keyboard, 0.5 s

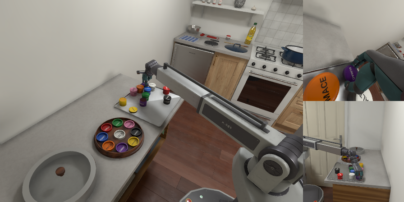R 8 672 1118, 0 100 0, -18 0 98, 47, tips 15 14 122, 24 76 123, 6 77 123, -8 30 72, -16 31 63. Camera 1565, 5 60 80, 100 -9 0

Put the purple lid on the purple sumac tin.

> a2 r68 s66 q14 x15 ring 0 -2 -5 little 0 1 -4
